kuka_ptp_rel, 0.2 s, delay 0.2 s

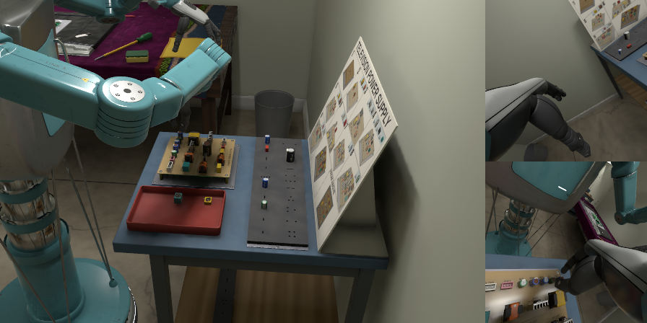R joints 78 21 -80 85 107 -78 -72, 417 -22 80, 0 0 -100, -64 77 0, 6, tips 15 32 125, 16 62 126, 7 43 74. L joints 47 51 -30 128 45 -97 47, 470 261 170, 0 0 -100, -100 0 0, 96, tips 15 12 123, 21 -106 124, 4 -106 125. Torso joints 319. Base. Camera 455 -1037 654, 10 82 -56, 99 -11 2

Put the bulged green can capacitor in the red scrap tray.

R: PTP_REL {A1 -0.10, A2 -0.06, A3 0.05, A4 -0.27, A5 0.14, A6 -0.06, A7 -0.12}
R: GRIP(6.0)
